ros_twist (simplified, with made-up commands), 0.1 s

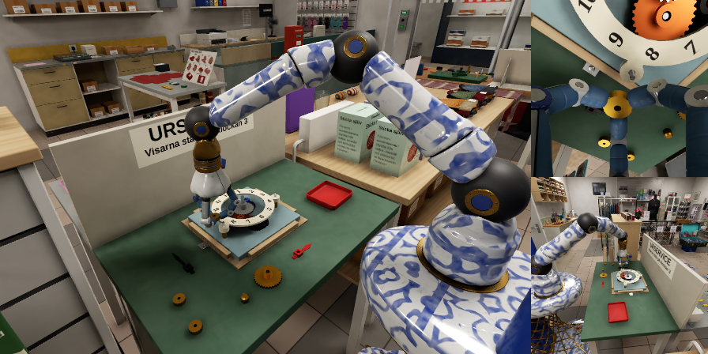R 532 265 91, 0 0 -100, -99 -12 0, 20, tips 0 -20 132, 16 7 131, -15 8 131. Base. Camera 11 580 549, 63 -60 -49, -70 -72 -2

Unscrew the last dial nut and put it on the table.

twist: {linear: {x: 0.005, y: 0.117, z: -0.020}, angular: {x: -0.03, y: -0.03, z: -2.02}}
gripper: {position: 0.005}
thumb: {thumb_x: 0.000, thumb_y: 0.000, thumb_z: 0.000}
index: {index_x: -0.010, index_y: -0.012, index_z: -0.011}
middle: {middle_x: 0.010, middle_y: -0.012, middle_z: -0.011}
cmd_vel: {linear: {x: 0.000, y: 0.000}, angular: {z: 0.00}}
